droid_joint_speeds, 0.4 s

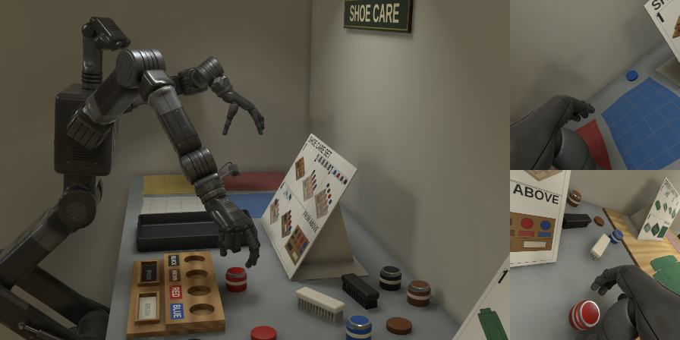R joints -32 141 -41 84 32 8 145, 408 -695 73, 0 1 -100, 65 -76 -1, 67, tips 15 6 124, 24 88 126, 6 89 125, -10 40 66, -22 39 60. L joints 108 10 -79 94 66 -97 80, 502 -48 232, 0 0 -100, -100 0 0, 96, tips 15 12 123, 21 -106 124, 4 -106 125, -13 -107 122, -28 -104 102. Torso joints 234. Base. Camera 265 -1935 602, 14 96 -25, 99 -14 0

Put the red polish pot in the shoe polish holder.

[-0.16, -0.17, 0.17, -0.05, 0.00, -0.17, -0.06, 0.29, 0.000, 0.000, 0.000, 0.000, 0.000, 0.000, 0.000, 0.000, 0.000, 0.000, 0.000, 0.000, 0.000, 0.000, 0.000, 0.00, 0.00, 0.00, 0.00, 0.00, 0.00, 0.00, 0.00, 0.000, 0.000, 0.000, 0.000, 0.000, 0.000, 0.000, 0.000, 0.000, 0.000, 0.000, 0.000, 0.000, 0.000, 0.000, 0.000, 0.000, 0.000, 0.000]
